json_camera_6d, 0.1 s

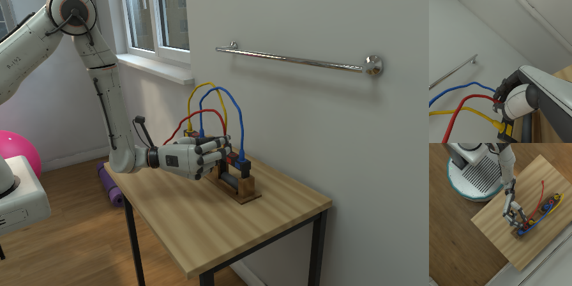R 24 -3 969, 83 -25 50, 55 26 -79, 8, tips 22 51 177, 34 79 178, 9 81 178, -14 60 80, -31 60 72. Base. Camera 550, -4 -92 -39
{"arm": {"position": [0.024, -0.003, 0.969], "rotation": [-0.071, -0.933, -0.353, 0.555, 0.257, -0.791], "gripper": 0.008, "thumb": [0.022, 0.051, 0.177], "index": [0.034, 0.079, 0.178], "middle": [0.009, 0.081, 0.178], "ring": [-0.014, 0.060, 0.080], "little": [-0.031, 0.060, 0.072]}, "base": [0.000, 0.000, 0.000]}

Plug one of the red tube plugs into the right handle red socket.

{"arm": {"position": [0.039, 0.000, 0.986], "rotation": [-0.045, -0.930, -0.365, 0.520, 0.290, -0.803], "gripper": 0.000, "thumb": [0.025, 0.086, 0.163], "index": [0.030, 0.062, 0.171], "middle": [0.008, 0.065, 0.170], "ring": [-0.015, 0.060, 0.079], "little": [-0.031, 0.059, 0.072]}, "base": [0.000, 0.000, 0.000]}
